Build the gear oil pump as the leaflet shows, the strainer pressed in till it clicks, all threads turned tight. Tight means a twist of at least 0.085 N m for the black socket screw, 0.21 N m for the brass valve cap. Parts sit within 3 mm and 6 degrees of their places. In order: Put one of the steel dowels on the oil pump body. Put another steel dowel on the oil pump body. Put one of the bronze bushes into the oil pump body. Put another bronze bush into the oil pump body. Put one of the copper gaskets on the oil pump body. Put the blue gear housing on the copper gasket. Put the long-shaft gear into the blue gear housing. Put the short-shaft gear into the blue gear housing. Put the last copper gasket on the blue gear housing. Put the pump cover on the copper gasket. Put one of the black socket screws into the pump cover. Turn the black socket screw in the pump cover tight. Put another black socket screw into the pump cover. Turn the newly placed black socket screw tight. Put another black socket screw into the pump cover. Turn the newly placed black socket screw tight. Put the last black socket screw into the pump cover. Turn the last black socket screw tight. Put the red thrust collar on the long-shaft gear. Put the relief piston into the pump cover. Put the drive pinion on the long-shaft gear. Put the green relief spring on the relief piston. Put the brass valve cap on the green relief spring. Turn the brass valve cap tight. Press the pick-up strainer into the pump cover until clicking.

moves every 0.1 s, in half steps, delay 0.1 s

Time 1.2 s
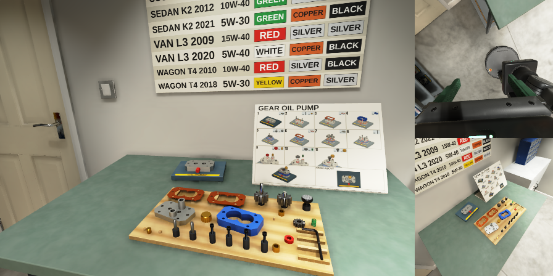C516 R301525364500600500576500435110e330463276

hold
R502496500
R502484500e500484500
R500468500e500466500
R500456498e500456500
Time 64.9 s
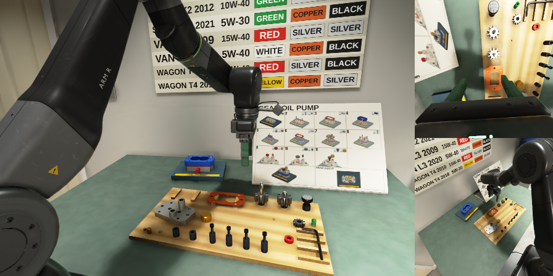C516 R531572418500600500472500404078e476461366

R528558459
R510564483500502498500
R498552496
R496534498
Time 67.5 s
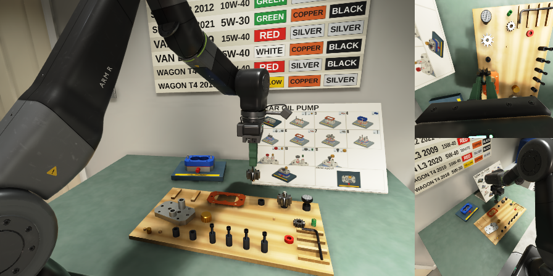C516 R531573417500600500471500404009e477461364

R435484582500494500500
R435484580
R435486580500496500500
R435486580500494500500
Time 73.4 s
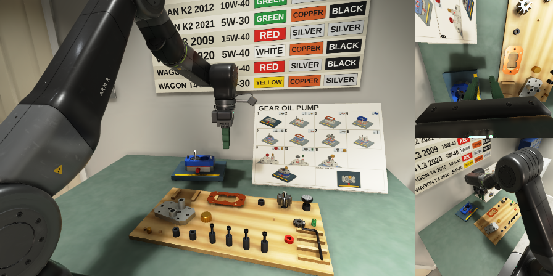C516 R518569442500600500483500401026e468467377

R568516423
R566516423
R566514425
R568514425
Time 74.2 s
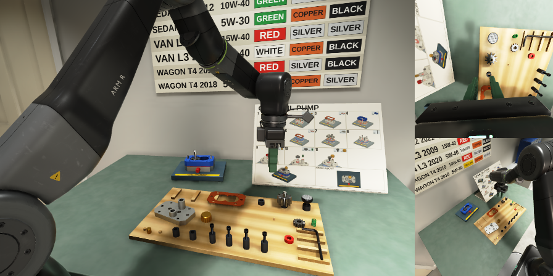C516 R548577410500600500483500401026e485466365

R528562465
R510558485
R498546496
R498530498
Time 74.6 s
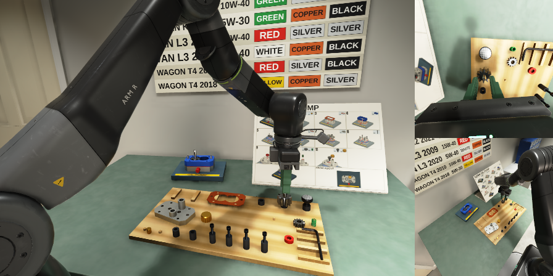C516 R553590404499600500483500401026e493471365

R498514498
hold
R496498500
hold
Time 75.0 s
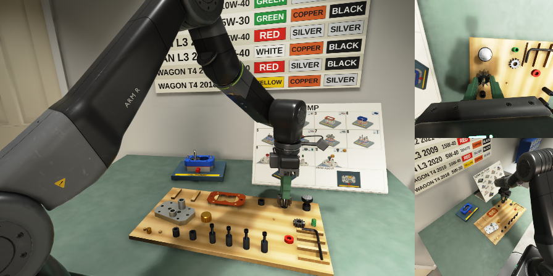C516 R553593403500600500483500402026e494474366

hold
hold
hold
R498498500
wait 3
R496498498500502500474
hold
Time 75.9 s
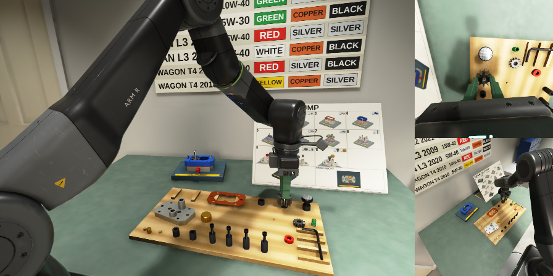C516 R553593404500600500483500402026e494474367

hold
hold
hold
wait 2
R498474500
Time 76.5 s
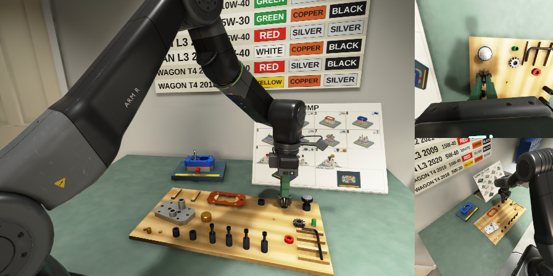C516 R553593403500600500482500402009e494474367

R496448502
R484424514502502500500
R468420533
R450438557500504500500
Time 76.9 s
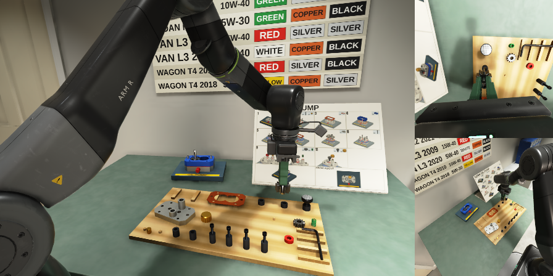C516 R551582406499600500481500402009e491469364

R436466576498506500500
R429482585500506500500
R427486585502504500500
R427486581500506500500
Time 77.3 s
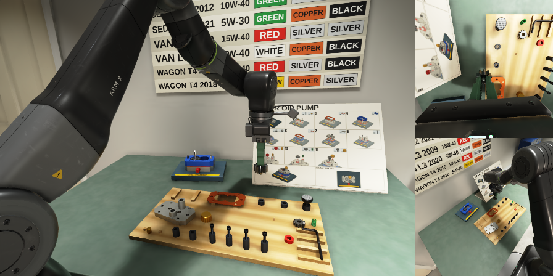C516 R538575423500600500477500403009e481466369

R429486583500506500500
R427486585500506500500
R427486585502504500500
R427486583502504500500
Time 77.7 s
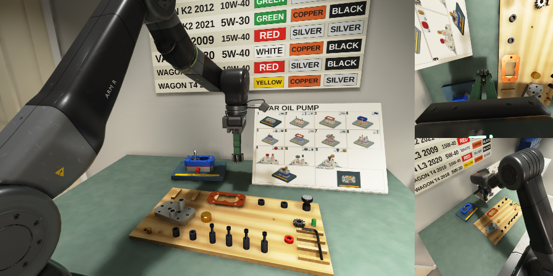C516 R522573441500600499473499404009e473469377

R429486583500506500500
R429484583500506500500
R429488583502506500500
R429496581502506500500
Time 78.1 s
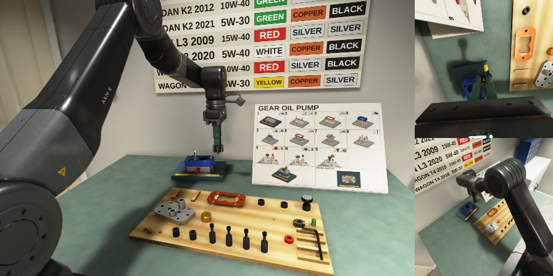C516 R507570460500600500469500405009e465474385

R434508575500506500500
R454534553
R477556528
R491554507
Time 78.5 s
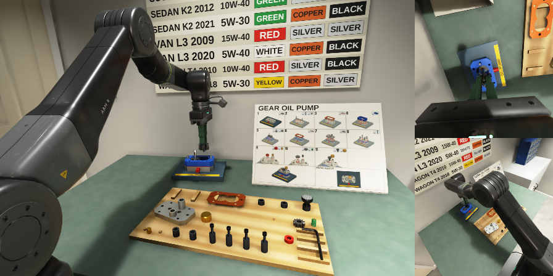C516 R495575474500600499466499406009e459483394

R498536500
R500516496
hold
R500496498
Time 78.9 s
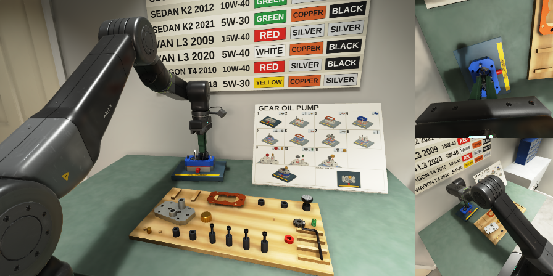C516 R495582474500600500466500406009e459487397

hold
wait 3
R500498496
hold
hold
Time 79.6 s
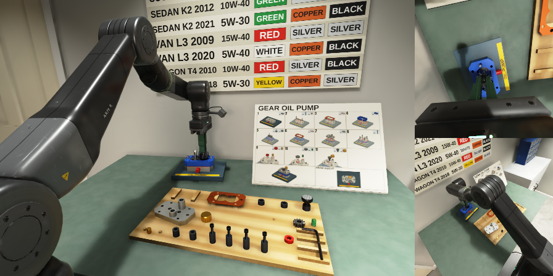C516 R495582474500600500466500406009e459487397

hold
R500502500
R500508500502498500500
R500510498
R500508496
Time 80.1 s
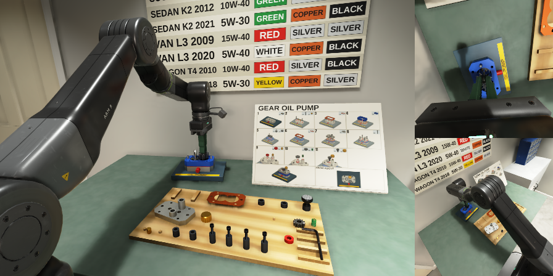C516 R495583475500600500467500406009e459487397

hold
hold
R500506498
R500504500498500500500
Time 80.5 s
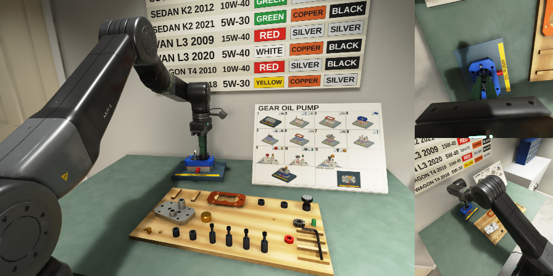C516 R495583474500600501467501406009e459487397

R500502500498494500500
R498502500500488500500
R496504498
hold
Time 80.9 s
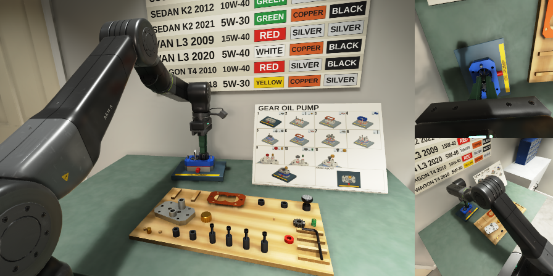C516 R495583475500600500471500404009e459488397

R496504496498506500500
R497502494498512500500
R499504494498516500500
R502500496500514500500
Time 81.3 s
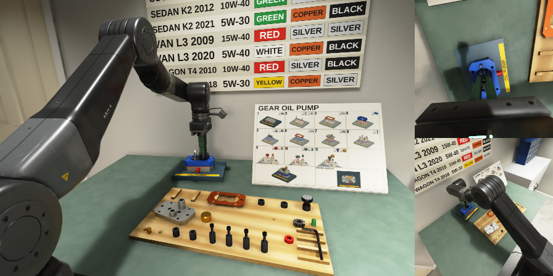C516 R495584474500600500468500405009e459487397

R502496498500508500500
hold
R500498500500494500500
R500498502502488500500
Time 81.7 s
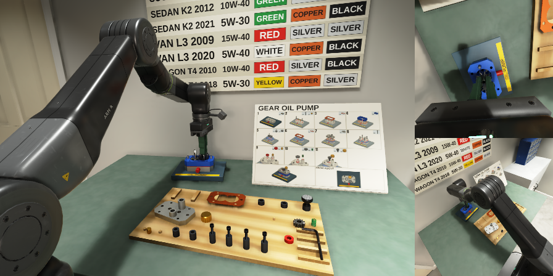C516 R495584474500600500462500408009e459488397

R498498500
hold
R498496496
hold
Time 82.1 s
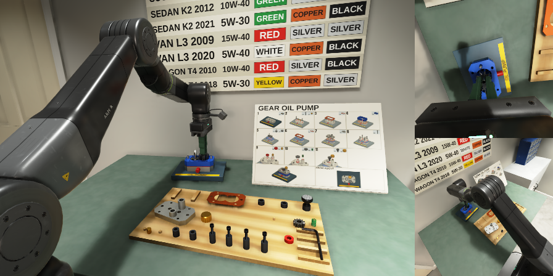C516 R495584475500600501467501406009e459488397

hold
hold
R498510498
R498520498
R498522500
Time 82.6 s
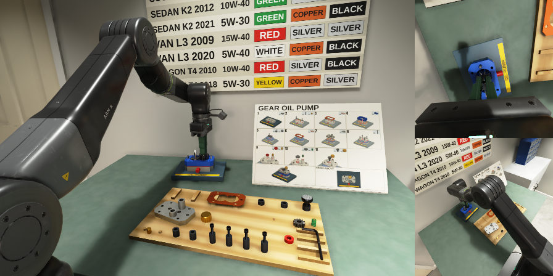C516 R495585474500600501467501406009e459488397

R500514498
R500506498
hold
hold
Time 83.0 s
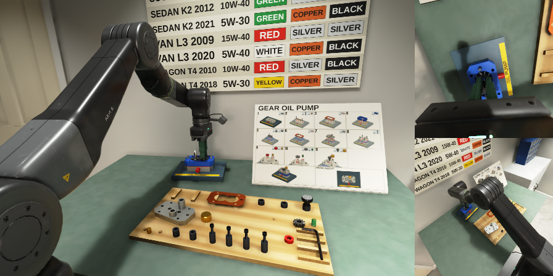C516 R495589474500600501467501406009e459489398

R498500498500500500513
hold
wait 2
R500500498
hold
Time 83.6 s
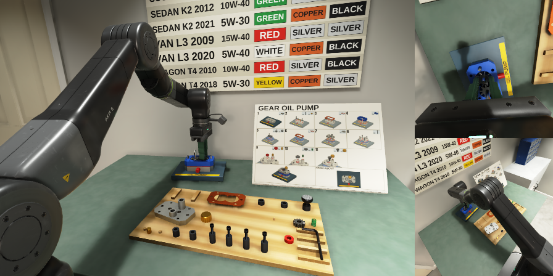C516 R495589474500600500467500406022e459490398

hold
hold
R498476498500500500540
R501452494500500500540
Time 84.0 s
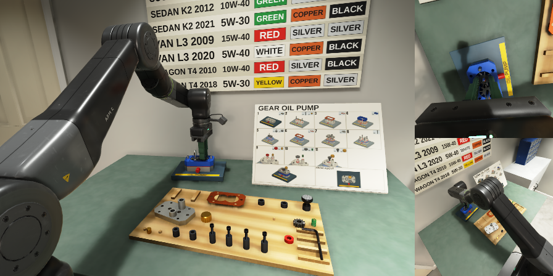C516 R495589474500600500467500406022e459490398

R505436476500500500540
R513442453500498500540
R519474430500498500540
R525514412500500500536
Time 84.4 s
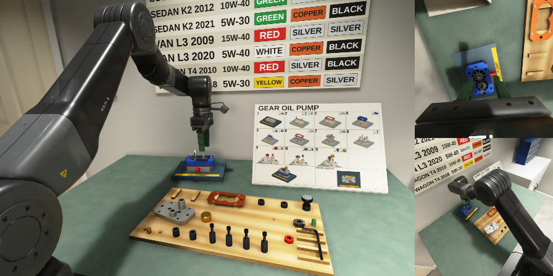C516 R497577468500600501467501405056e459481393

R528536406498500500500
R528538404
R526536404500498500500
R526536404
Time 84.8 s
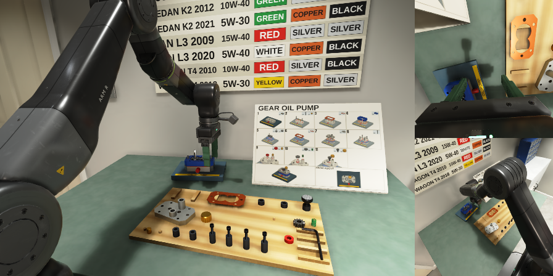C516 R503584448500600500468500405082e463472384

R526536404
R526536406
R526536410
R523532418498498500500
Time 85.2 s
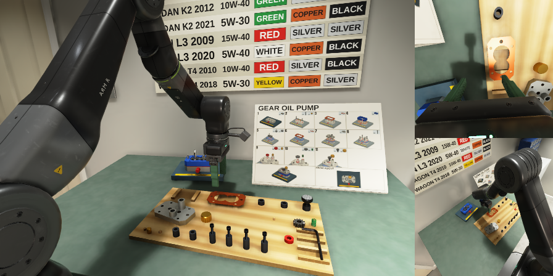C516 R509593427500600501468501405082e468467378

R517524435
R511516457
R504506478
hold
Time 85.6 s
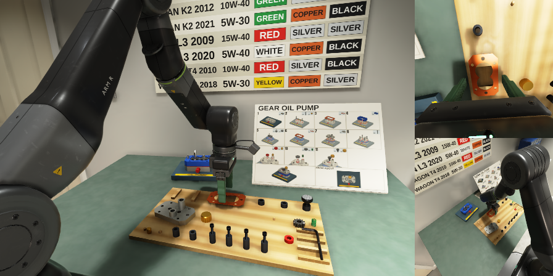C516 R512598415500600500469500405082e472466374

hold
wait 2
R498508500
R498516500
R500516500
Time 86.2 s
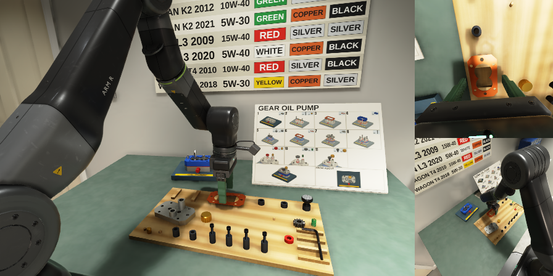C516 R512598415500600500469500405082e472467375

R500512498
R498506498
hold
hold
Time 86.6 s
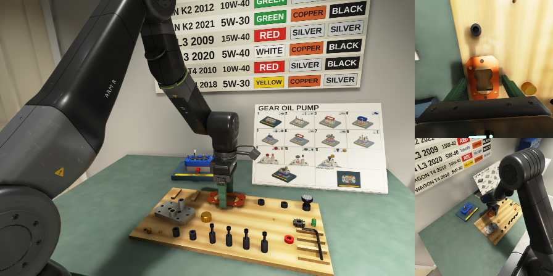C516 R513601415500600500469500405082e473469376

hold
R498498500502500500480
hold
hold
hold
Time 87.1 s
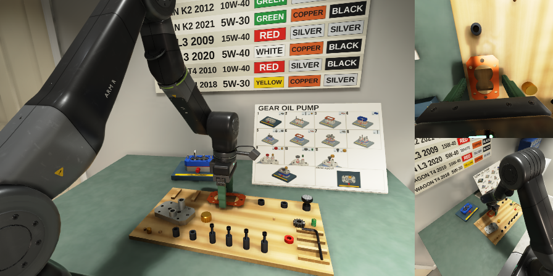C516 R512601416500600501469500405080e473468376

hold
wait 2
R498474500500500498490
R498448504
R489430525500498500500
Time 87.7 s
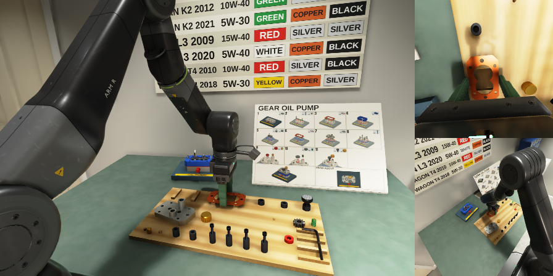C516 R512600416500600500469500405068e472467375

R479426548
R470438573500496500500
R466454589500492500500
R464466597500492500500
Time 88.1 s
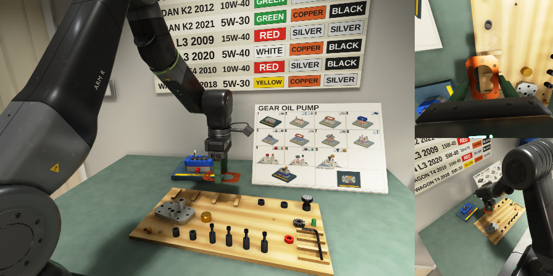C516 R509585425500600501471501404068e466463373

R461466599500492500500
R462464597502492500500
R464464597502494500500
R464466597500494500500
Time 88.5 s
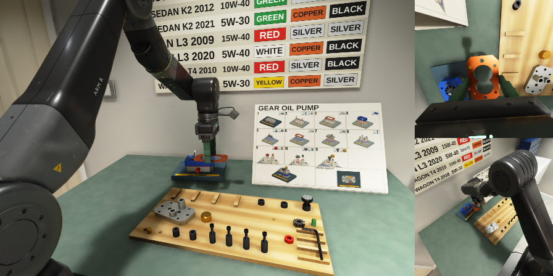C516 R501578447500600500477500403068e461468381

R464470597500492500500
R466490593502492500500
R469516581502494500500
R481544550
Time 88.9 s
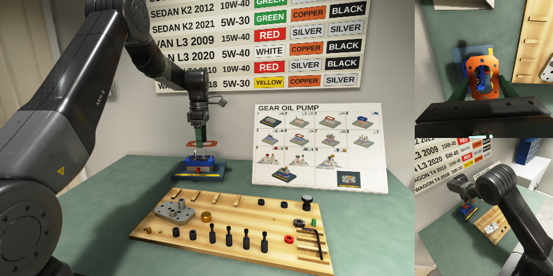C516 R493572468500600500482500402068e457478391

R492560517
R498552500
R500536496
R500516498
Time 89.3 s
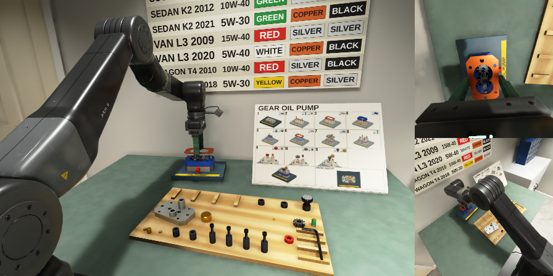C516 R491583475500600500483500401068e457487397

R500504498
hold
hold
R498506498500498500500
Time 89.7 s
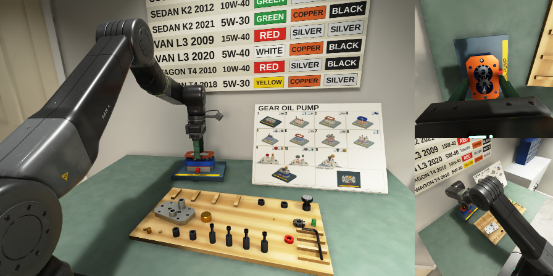C516 R491586475500600500483500401068e457488398

R498514498
R498516498
R500514498
hold
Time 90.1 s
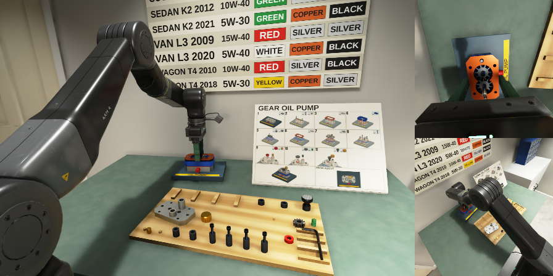C516 R491589475500600500484500401068e457489399

hold
hold
R498498498
R498498498500500500510
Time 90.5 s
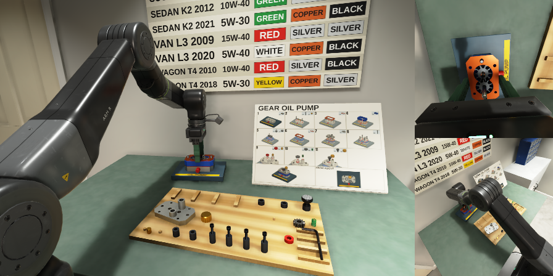C516 R491590475500600500484500401068e457489399

hold
hold
hold
hold
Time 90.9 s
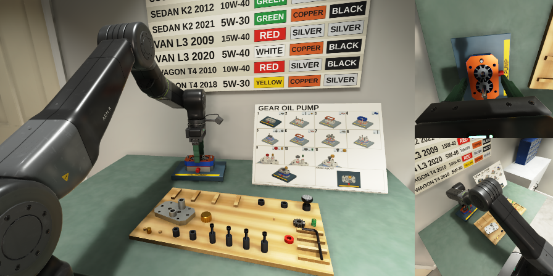C516 R491590475500600500484500401078e457489399

hold
R500476498500500500504
R500450498
R498422496
R497410490
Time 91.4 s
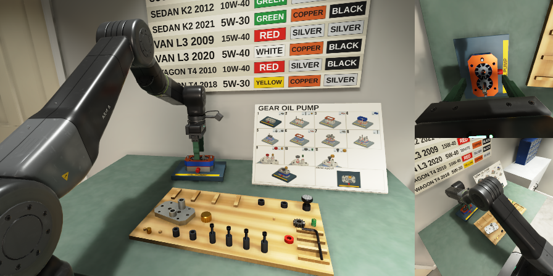C516 R491585475500600500484500401082e457487397

R491412467500506500500
R486432440500510500500
R483472418500512500500
R480512403498514502500
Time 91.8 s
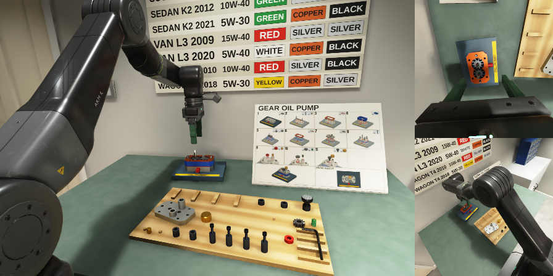C516 R489567468500600501480501402082e455474389

R478532399498516502500
R478534401500518500500
R476534399500516500500
R476536399500516500500
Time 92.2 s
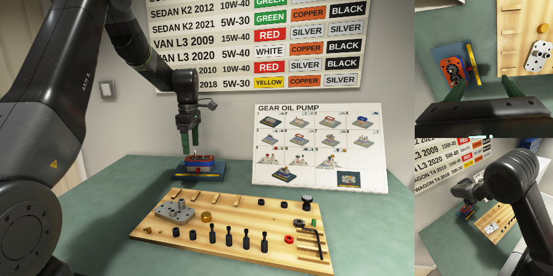C516 R485572448500600500469500405082e452462377

R478536401498516500500
R478534401498516500500
R478534401500516500500
R478536401500516500500
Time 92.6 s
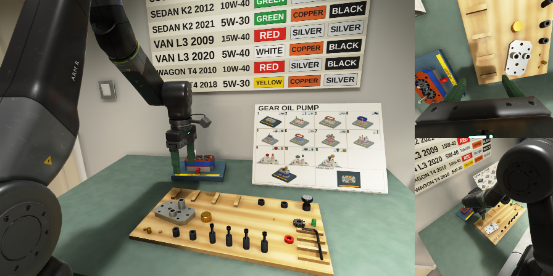C516 R480580426500600500458500409082e450455369

R478534405500514500500
R481530414498512500500
R485522434498510500500
R489516455500508500500
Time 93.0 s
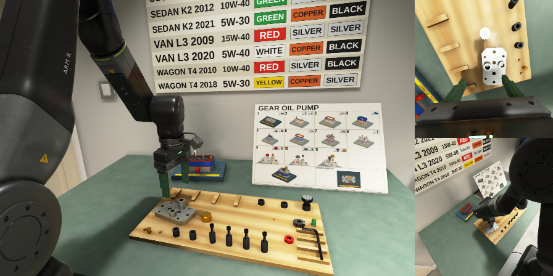C516 R475588406500600500448500414082e449452363

R494508477
hold
R500498498
hold
